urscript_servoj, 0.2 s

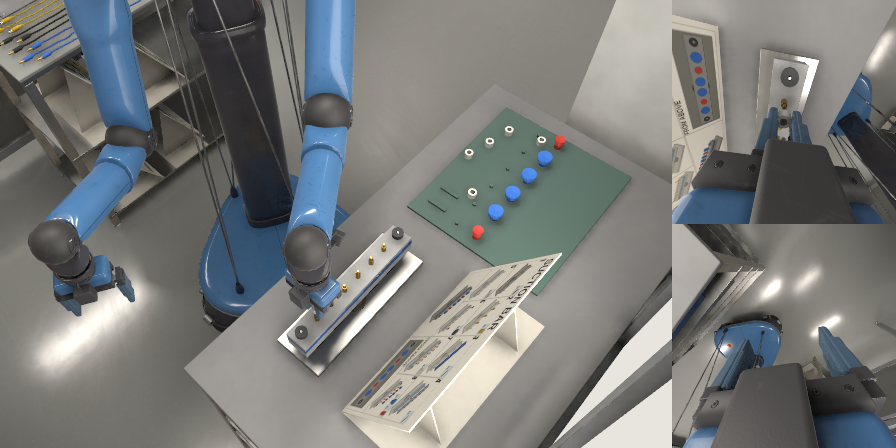R joints 24 9 105 0 -114 -24, 445 -378 144, 0 0 -100, 0 -100 0, 94. L joints -21 31 72 0 -103 -37, 578 21 142, 0 1 -100, -85 -53 0, 20. Torso joints 743. Base. Camera 1078 -38 1207, -53 12 -84, 27 96 -4
servoj([0.4182, 0.1558, 1.8271, 0.0013, -1.9810, -0.4177]) # right
rq_move(0) # right
servoj([-0.3733, 0.5370, 1.2483, -0.0055, -1.7906, -0.6432]) # left
rq_move(201) # left
set_torso([0.743])
set_base([0.000, 0.000, 0.0000])

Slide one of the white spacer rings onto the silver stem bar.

servoj([0.4184, 0.1554, 1.8279, 0.0019, -1.9817, -0.4177]) # right
servoj([-0.3765, 0.5430, 1.2271, -0.0025, -1.7688, -0.6346]) # left
rq_move(214) # left
set_base([0.000, 0.000, -0.0001])
